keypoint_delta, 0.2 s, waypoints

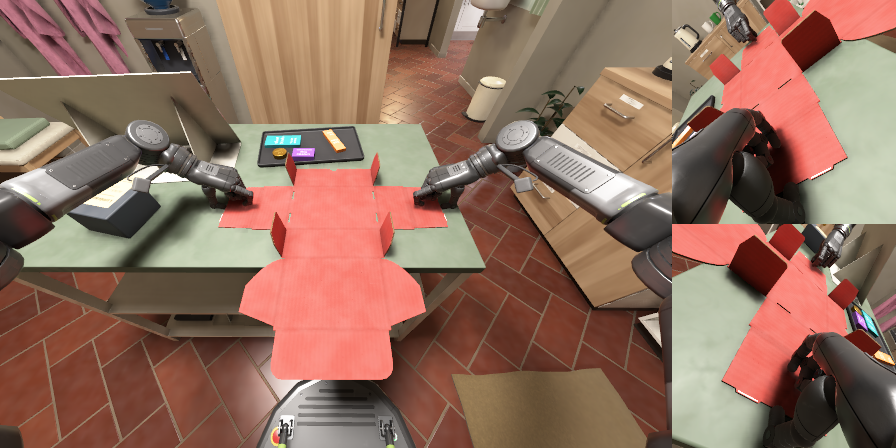R 251 442 406, -11 99 0, -99 -11 3, 28, tips 17 16 107, 16 75 108, 6 43 74, -10 40 66, -22 39 59. L -265 441 407, 11 99 1, -99 11 -4, 29, tips 17 -16 108, 16 -75 108, 6 -43 74, -10 -40 66, -21 -39 60. Base. Head 0 41. Camera 442, 0 78 62, 100 0 0

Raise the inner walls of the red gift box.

R483466500486499500511501499t499504499i500500500m500500500r500500499l500500500 L516466501516498499490501498t499495498i500500500m500500500r500500500l500500499 B500500500 E499500
